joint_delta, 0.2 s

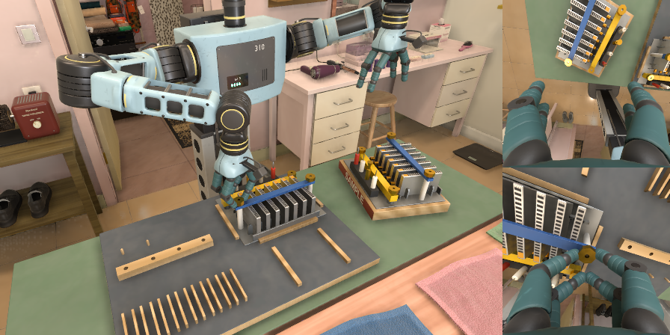R joints 112 57 -116 116 -79 83 -48, 412 -228 114, -8 -2 -100, 23 -97 0, 18, tips 19 -16 131, 19 18 131, -19 5 127, -19 -7 127. L joints 116 60 -88 110 -69 108 -36, 407 246 291, 0 0 -100, 0 -100 0, 112, tips 19 66 131, 19 -66 131, -19 -66 131, -19 66 131. Torso joints 727. Base. Camera 964 -511 607, -71 43 -56, 53 85 -3

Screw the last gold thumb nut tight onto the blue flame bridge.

R506503496506514472858485t500514495i500479491m500492496r500508496 L500502500503500499501500 T501 B500500500
